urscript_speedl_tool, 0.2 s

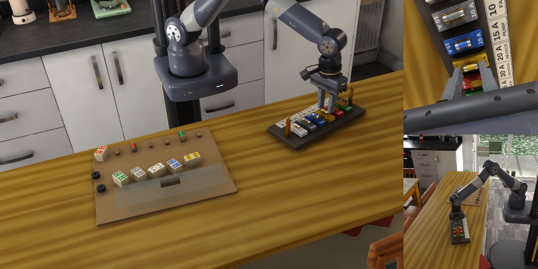R 337 757 1159, 0 100 0, -55 0 83, 31. Base. Camera 823, -5 58 81, 100 9 0

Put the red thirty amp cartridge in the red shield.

speedl(in_tool([0.012, 0.004, -0.063, 0.00, 0.00, 0.00]), a=5)
rq_move(183)
set_base([0.000, 0.000, 0.00])
